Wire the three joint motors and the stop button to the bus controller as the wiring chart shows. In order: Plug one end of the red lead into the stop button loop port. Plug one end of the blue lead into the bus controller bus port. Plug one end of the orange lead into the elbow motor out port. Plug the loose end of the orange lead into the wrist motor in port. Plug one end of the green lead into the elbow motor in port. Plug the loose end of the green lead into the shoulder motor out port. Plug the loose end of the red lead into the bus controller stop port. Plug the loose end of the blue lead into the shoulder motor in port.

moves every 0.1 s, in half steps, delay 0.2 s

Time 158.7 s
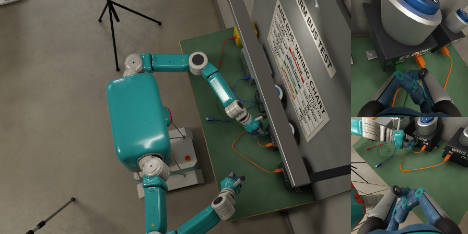C569 R522848307528567569514568428019t500509610i482500573m500541623r513500596e443819236 L561883361566560456533423445019t500492611i483500575m500459623r513500596e485842444

Rt500514481 L493494508500500500500t500486483
Rt500514480 L483488513
L472480521499500497500
Rt500514483 L468476530500502493500t500485480
L470472540502508480500
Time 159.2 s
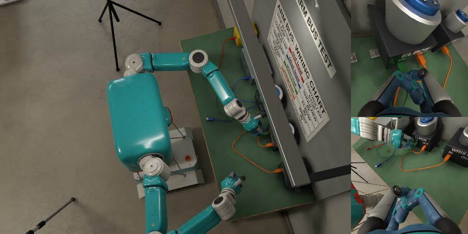C569 R522848307528567569514568428019t500509610i482500573m500541623r513500596e443819236 L558881364567560456532423445019t500492612i483500575m500459623r513500596e485841449

Rt500514482 L472468544503514467500t500485480
Rt500514481 L472462544504520454500t500486482
Rt500514480 L474460545506526446500
L472464544509532445500
Rt500513483 L469468545514538448500t500485480
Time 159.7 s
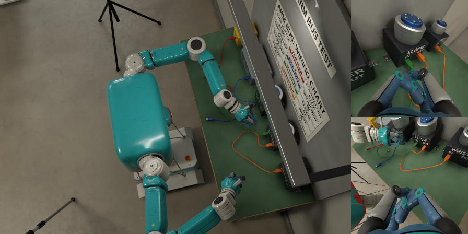C569 R522848307528567569514568428019t500509610i482500573m500541623r513500596e443819236 L551871375576537447497420440019t500492612i483500575m500459623r513500596e482843469

L466472547518542453500t500485479
Rt500514482 L464478546521544457500t500485480
Rt500514481 L463484548526544460500t500486482
Rt500514480 L462488549532544465500
L460490548538544471500
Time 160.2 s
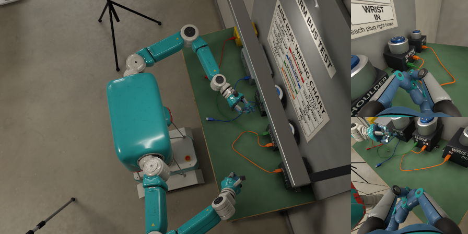C569 R522848308528567569514568428019t500509611i482500573m500541623r513500596e443819236 L542865387562518424443445440019t500492611i483500575m500459623r513500596e473843489

Rt500513483 L459496550545542475500t500485480
L460504553549538480500e472412516
Rt500514482 L462510554552534482500t500486482e474414505
Rt500514481 L462518554556530484500e474406494
Rt500514480 L460522553558526483500e474400480
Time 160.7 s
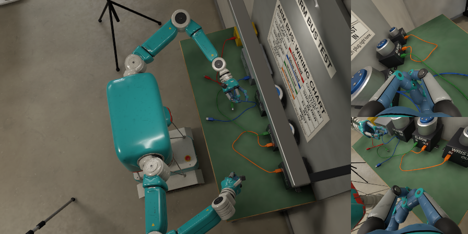C569 R522848308528567569514568428019t500509611i482500573m500541623r513500596e443819236 L531866401538541417414484452019t500492611i483500575m500459623r513500596e464821496

L461530551558520483500t500486480e475400467
Rt500514483 L466536547557514485500t500485479e481406454
L476540530547508488500e495428446
Rt500514482 L483538513534504490500t500486482e507448441
Rt500514481 L490530501520502493500
